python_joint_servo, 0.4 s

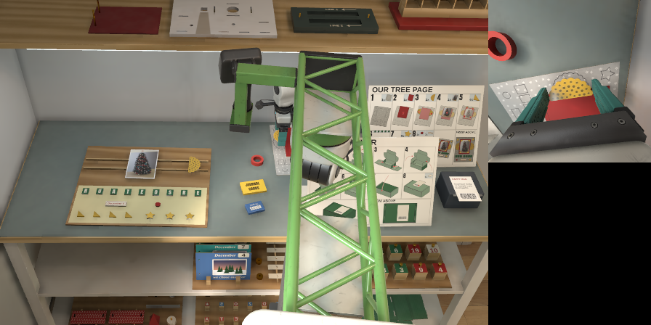R joints 18 76 -111 44 -84 66 -72, 934 84 840, -1 0 -100, 99 16 0, 82. Torso joints 497. Base. Camera -672 112 2225, 72 5 -69, 10 -99 3
arm.servo_j([0.320, 1.334, -1.941, 0.775, -1.470, 1.147, -1.254])
arm.gripper.move(0.082)
torso.move(0.497)
base.move(0.000, 0.000, 0.000)

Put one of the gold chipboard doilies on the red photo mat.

arm.servo_j([0.291, 1.292, -1.944, 0.711, -1.474, 1.120, -1.281])
arm.gripper.move(0.078)
